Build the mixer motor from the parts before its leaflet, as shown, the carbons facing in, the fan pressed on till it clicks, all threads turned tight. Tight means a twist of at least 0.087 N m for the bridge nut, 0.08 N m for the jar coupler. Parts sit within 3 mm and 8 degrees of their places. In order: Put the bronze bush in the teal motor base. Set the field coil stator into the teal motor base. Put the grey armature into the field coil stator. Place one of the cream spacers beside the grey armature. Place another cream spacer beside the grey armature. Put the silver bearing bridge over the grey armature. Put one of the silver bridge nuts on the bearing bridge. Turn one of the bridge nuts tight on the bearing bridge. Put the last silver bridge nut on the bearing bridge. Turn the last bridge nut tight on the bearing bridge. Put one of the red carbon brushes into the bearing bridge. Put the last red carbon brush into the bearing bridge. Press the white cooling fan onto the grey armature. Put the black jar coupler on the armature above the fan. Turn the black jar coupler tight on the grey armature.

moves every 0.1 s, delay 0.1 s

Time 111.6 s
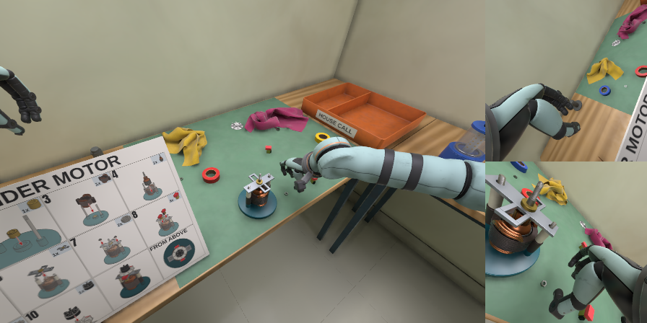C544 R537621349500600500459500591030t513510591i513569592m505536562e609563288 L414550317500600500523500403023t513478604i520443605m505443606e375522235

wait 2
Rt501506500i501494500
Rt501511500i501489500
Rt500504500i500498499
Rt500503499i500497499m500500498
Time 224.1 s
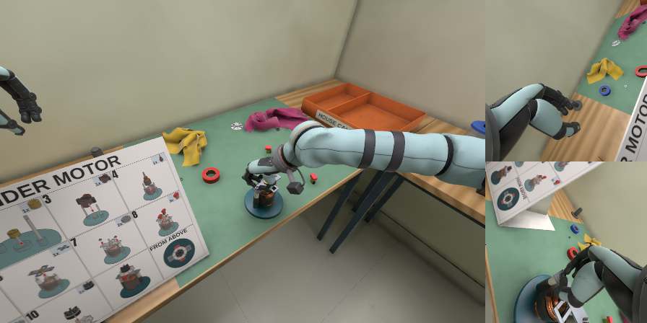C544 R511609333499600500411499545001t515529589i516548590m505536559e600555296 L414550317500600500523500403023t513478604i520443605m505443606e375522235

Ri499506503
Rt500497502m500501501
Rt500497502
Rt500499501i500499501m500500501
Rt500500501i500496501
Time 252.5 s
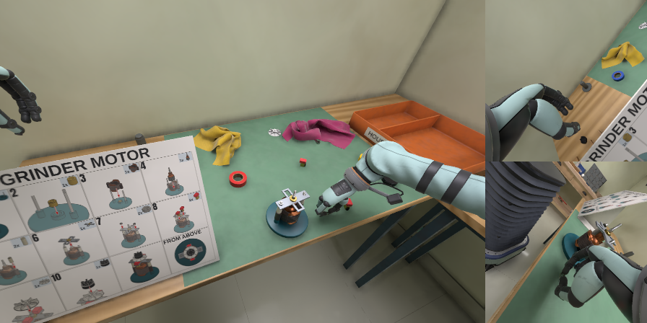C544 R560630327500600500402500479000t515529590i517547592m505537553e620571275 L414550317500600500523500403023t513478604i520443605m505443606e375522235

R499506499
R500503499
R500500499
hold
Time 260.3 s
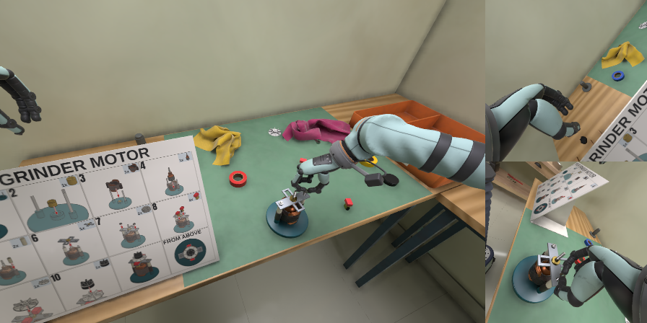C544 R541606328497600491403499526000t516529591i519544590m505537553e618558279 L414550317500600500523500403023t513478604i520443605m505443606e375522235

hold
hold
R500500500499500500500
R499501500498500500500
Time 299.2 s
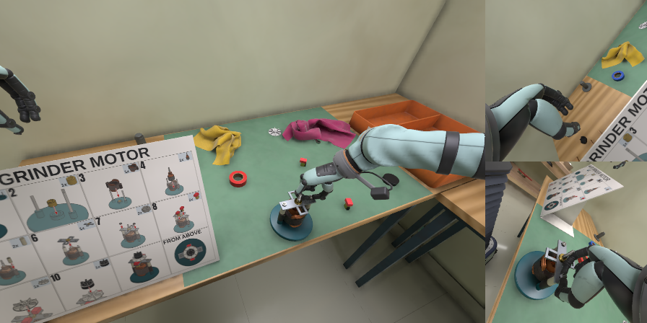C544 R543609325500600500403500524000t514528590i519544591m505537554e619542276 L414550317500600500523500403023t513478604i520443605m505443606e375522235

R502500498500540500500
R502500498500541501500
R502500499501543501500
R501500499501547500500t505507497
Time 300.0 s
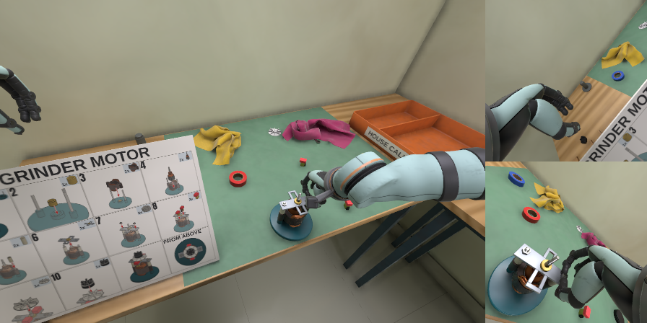C544 R545609325499600499500501600000t514528590i519544591m505538552e613540283 L414550317500600500523500403023t513478604i520443605m505443606e375522235

R500500499500539499500
R499500499500532499500
R498500498500526499500e465479517
R499500499500519499500e464466510
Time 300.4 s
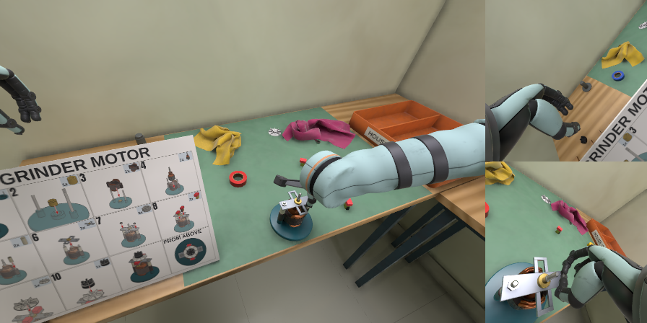C544 R545609325499600500555501583000t514528590i519544590m505538552e600537293 L414550317500600500523500403023t513478604i520443605m505443606e376522235

hold
R500500499500503499500
hold
R500500500
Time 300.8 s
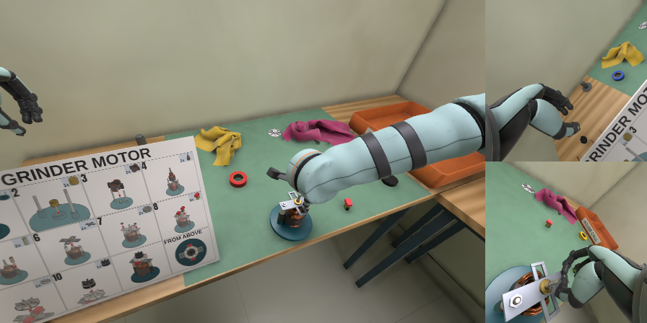C544 R545610325500600500569500573000t514528590i519544590m505538552e592528296 L414551317500600500523500403023t513478604i520443605m505443606e376522235

Rt502504499i498496498
Rt500501500i500499500
Rt500499500i501501500
Rt500498500i501501500
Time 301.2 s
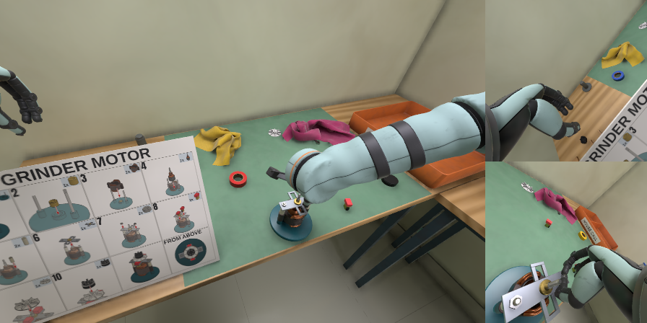C544 R545610325500600500569500572001t513527590i519545591m505538552e591528296 L414551317500600500523500403023t513478604i520443605m505443606e376522235

Rt501498500i501502500
Rt501497500i501504500
Rt501494501i499510501m500499504
Rt501493502i496512502m500498506
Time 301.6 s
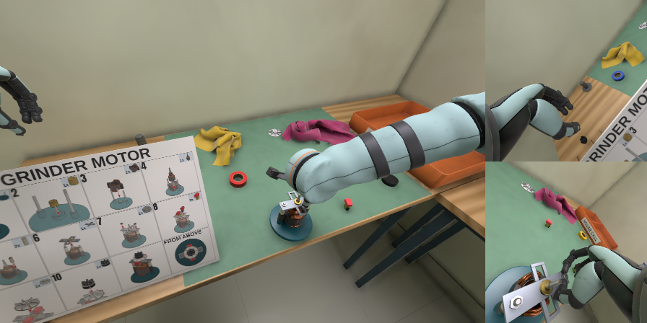C544 R545610325500600500569500572004t513525589i520546590m505538552e591528296 L414551317500600500523500403023t513478604i520443605m505443606e376522235

R501499499i493511501m500499507
Ri494507501m500500505
Rt500499500i497501500m500501504
Rt500503499i501494499m500500502
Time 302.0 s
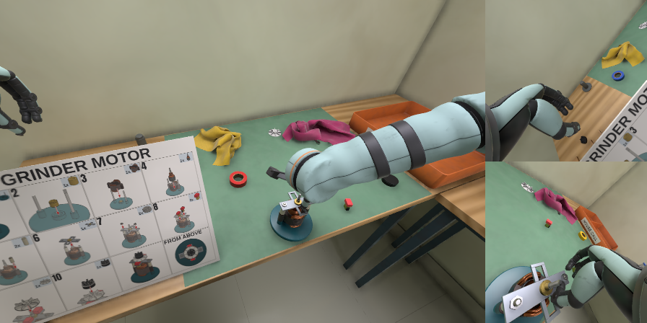C544 R545610325500600500569500572015t514520590i514559591m505536560e591528295 L414551317500600500523500403023t513478604i520443605m505443606e376522235

R500499499t500506498i501491497m500500498
Rt500508498i501491497
R501498499500491500500i501494498
R500498499500476500500i501494498m500500497
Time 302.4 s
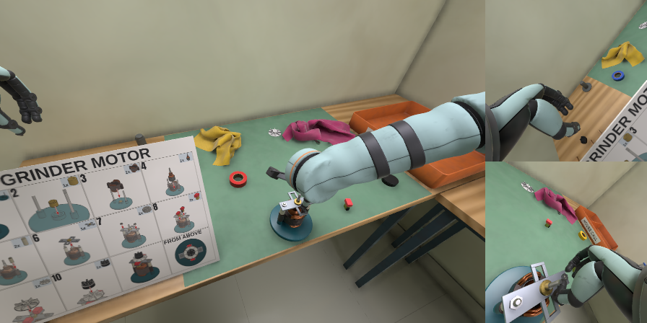C544 R545610325500600500569500572007t514525589i515554590m506537559e591528295 L414551317500600500523500403023t513478604i520443605m505443606e376522235

R500498500500465500500i501494498e532510484
R499498500500458501500t500497502i500502501m500500504
R498498500500453501500t500496502
R498498499501450500500e534508470
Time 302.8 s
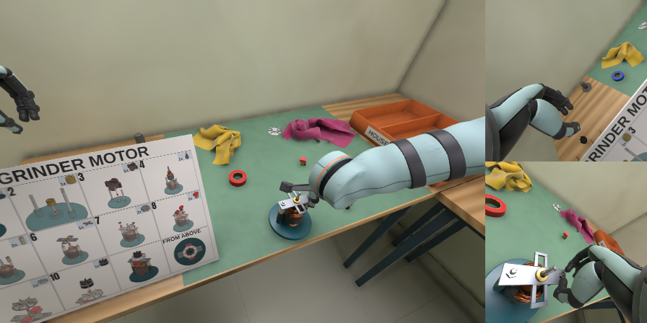C544 R545609325500600499527501596006t515527589i514555592m506536558e604531288 L414549316500600500523500403023t513478604i520443605m505443606e375522235

R499499499501449500500t500498501
R499499498499450501500
R500499499499453501500t500501500
R500499500500458501500i500498499
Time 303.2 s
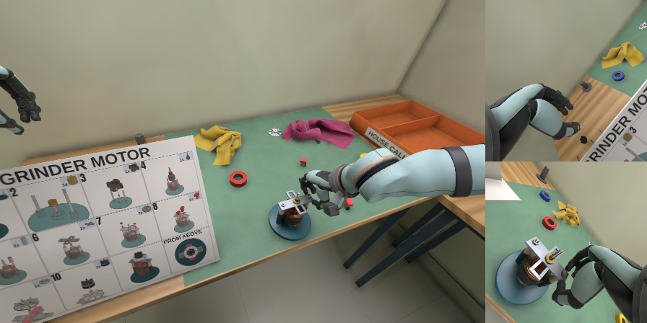C544 R544609325501600499445502583012t515523591i514558592m505536562e617534275 L414550317500600500523500403023t513478604i520443605m505443606e376522235

R500499500500462501500
R500499499500464501500i501495499e501511504
R499499498500465501500
R498499497501476501500i501494498
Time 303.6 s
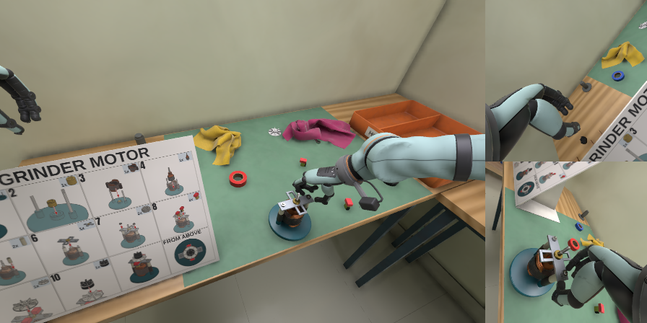C544 R544609326501600500408501540012t515523591i514558593m505536562e618537276 L414550317500600500523500403023t513478604i520443605m505443606e375522234

Ri501495498
R500498497500498500500t500501499i501496498
Ri501496498
hold
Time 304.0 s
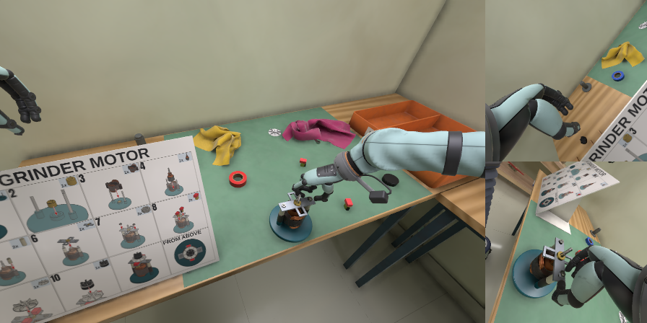C544 R543609326499600500403499526011t514523591i514556592m506536562e617538276 L414550317500600500523500403023t513478604i520443605m505443606e375522234

Ri501496498
R500498497500501499500
R500495497500506499500t500502499
R500491497500513500500
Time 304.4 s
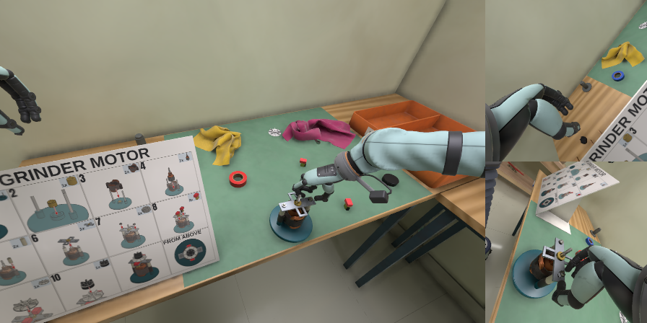C544 R543609325500600500404500527011t514523591i514555592m506536562e617538276 L414550317500600500523500403023t513478604i520443605m505443606e375522234

R500491497500517500500t500501500i500500499
R500495497500519499500t500500501i499502501
R501499498500521499500t500499501i499503502
R501501499500521500500
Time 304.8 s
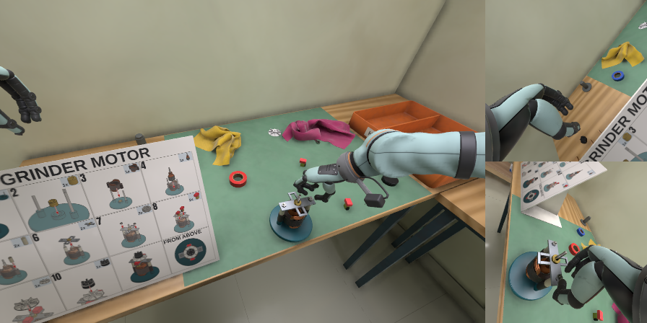C544 R543607325500600500413500549008t514524590i515553590m506537562e618534274 L414550317500600500523500403023t513478604i520443605m505443606e375522235

R500504498500519500500i500501500
R500506498501516500500
R500504498501510500500
R500500498500504500500
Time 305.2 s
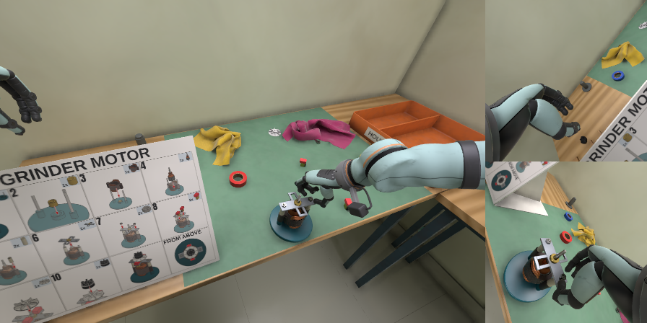C544 R544609325500600500430500572009t514524591i515555591m506537562e618534274 L414550317500600500523500403023t513478604i520443605m505443606e375522235

hold
hold
Rt501502500i500498500
Rt500505500i500495500
hold
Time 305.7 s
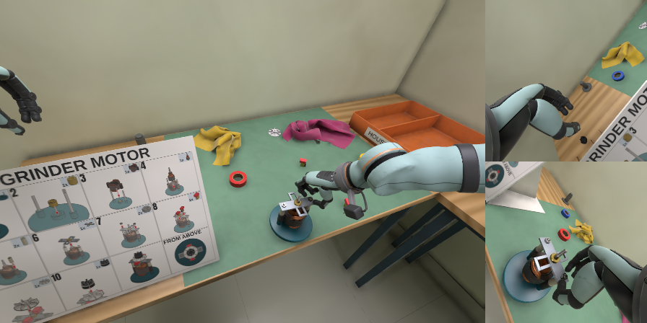C544 R544609324500600500433500574008t514525590i515555591m506536562e618534274 L414550317500600500523500403023t513478604i520443605m505443606e375522235

Rt500503500i500501500
Rt500499500i500498499
R500500499t501502498i501495497m500500499
Ri501493497m500500497
Rt500503498
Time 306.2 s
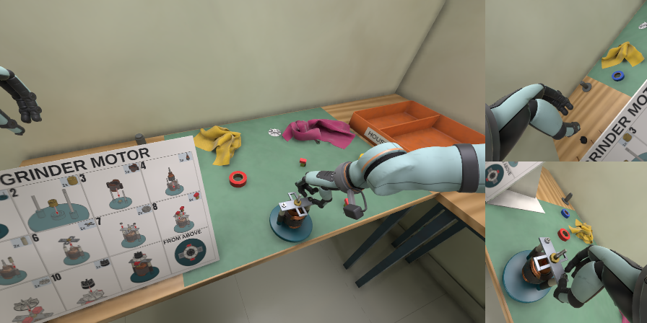C544 R544610325500600500433500574006t515527590i515554592m506537562e618534275 L414550317500600500523500403023t513478604i520443605m505443606e375522235

Rt500504498i501493497m500500497
Rt500505498m500500497
Ri501493497
Rm500500497
R501499498500501500500
R501500498500513500500m500500498
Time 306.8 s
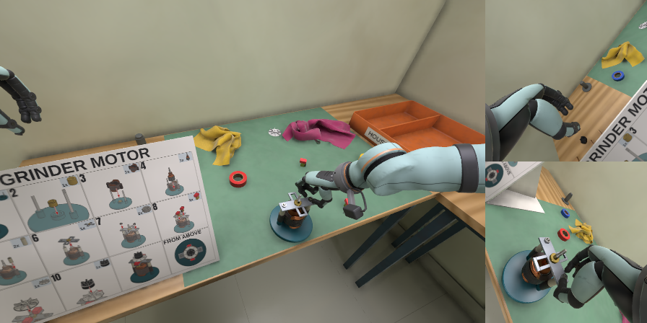C544 R544610325500600500433500574005t515527590i515553591m506537557e618534274 L414550317500600500523500403023t513478604i520443605m505443606e375522235

R501500498500528500500t501506498i502492497m500500498e493500509
R501499498500538500500
R500499498500543500500
R500499498500547500500m500501499
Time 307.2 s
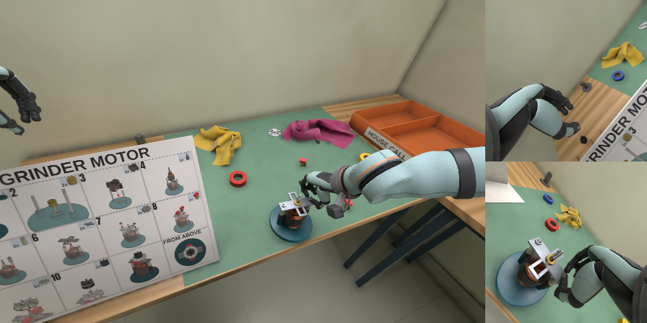C544 R544610324500600499465500594003t514528589i516552591m506537554e616534277 L414550317500600500523500403023t513478604i520443605m505443606e375522235

R500499498500549499500
R501500498501547499500e457489532
R501500498501544499500
R502499498500533499500
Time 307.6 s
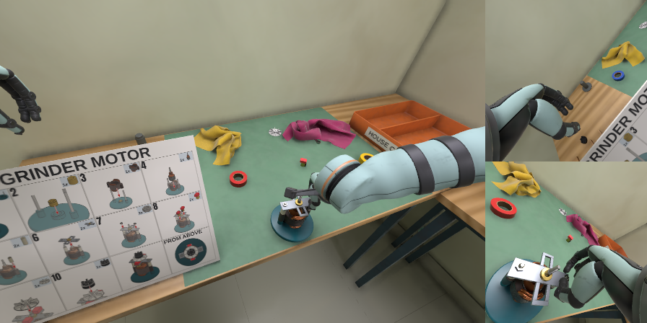C544 R544610324499600500535500594004t514528589i516552591m506538553e603532289 L414550317500600500523500403023t513478604i520443605m505443606e376522235

R501499497500521499500t501505499i500492497
R497502494498514500500e465474507
R498502494498513500500t500504499e433440498
R501500496500514499500t501501500i501491496e418437490
